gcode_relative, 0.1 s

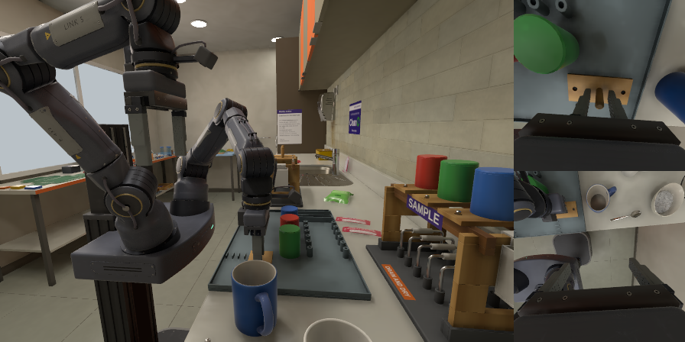R 260 -385 304, 0 0 -100, 0 -100 0, 110. L 394 -235 40, 0 -1 -100, 0 -100 1, 32. Base. Camera 469 -768 341, -14 97 -18, 99 13 -3

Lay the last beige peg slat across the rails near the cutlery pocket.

T2 G91 G1 X0.8 Y0.3 Z0.5 A0.0 B0.0 C0.0 S0.0
